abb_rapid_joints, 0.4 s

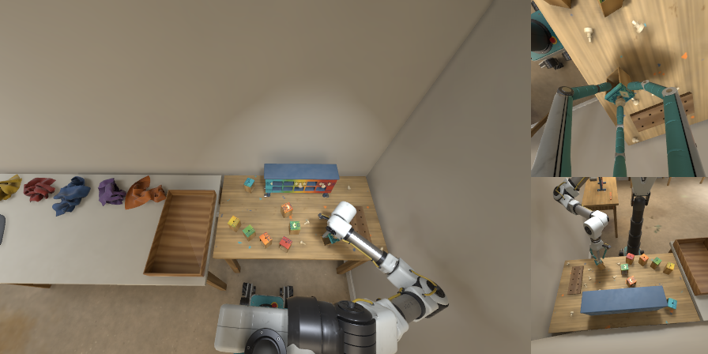R joints 25 60 -48 124 53 -92 103, 430 -319 930, 3 -6 -100, 63 -77 6, 46, tips 0 -24 200, 21 12 200, -33 21 202. Torso joints 528. Base. Camera 44 -5 2040, 54 5 -84, 8 -100 -1
MoveAbsJ [25.0,59.9,-48.0,124.2,53.5,-92.2,103.2], vmax, fine, tool0;
g_MoveTo 46.1;
Set_thumb [0.0,-24.3,199.8];
Set_index [21.4,12.1,200.0];
Set_middle [-33.3,21.2,202.3];
Set_torso [528.2];
Set_base [0.0,0.0,0.0];

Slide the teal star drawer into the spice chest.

MoveAbsJ [24.9,58.5,-50.6,125.0,47.9,-93.7,103.8], vmax, fine, tool0;
g_MoveTo 36.2;
Set_thumb [0.0,-23.6,198.9];
Set_index [20.7,11.6,200.1];
Set_middle [-21.8,12.2,199.9];
Set_base [0.0,-0.1,0.0];
